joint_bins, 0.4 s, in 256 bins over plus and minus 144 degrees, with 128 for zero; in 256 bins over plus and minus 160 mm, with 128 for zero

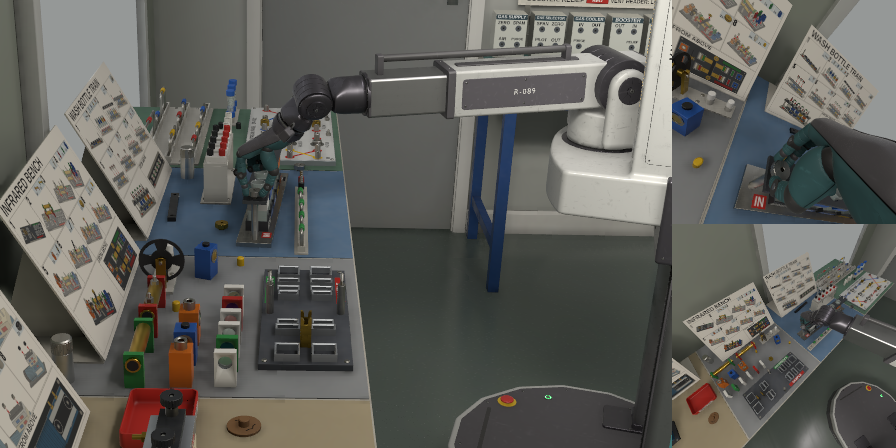R joints -28 88 133 -23 -58 41, 701 297 119, 0 1 -100, 99 -10 0, 18, tips 16 32 121, 25 64 123, 6 66 123, -8 30 73, -17 31 63. Torso joints 639. Base. Camera 61 2127 849, 23 -90 -38, -96 -26 3

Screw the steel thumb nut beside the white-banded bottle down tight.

124 128 197 119 100 170 10 128 126 129 128 130 129 128 130 129 128 127 125 128 128 126 128 128 128 128
